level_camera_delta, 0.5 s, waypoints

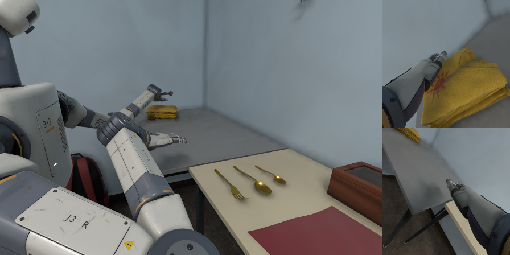R -99 297 572, 16 95 27, 49 -32 81, 28, tips 55 104 74, 26 141 100, 4 153 102, -18 144 98, -40 123 85. L -219 299 1356, -1 94 33, 3 33 -94, 30, tips 56 -104 74, 27 -143 97, 5 -153 102, -18 -144 97, -40 -123 85. Camera 1142, 0 31 95, 100 0 0

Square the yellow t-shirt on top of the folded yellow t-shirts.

R500500500500500500501t501500500i501503495m500500500r500501499l500499500 L509531514509487501499t500499500i501500500m500499500r500500500l500500500
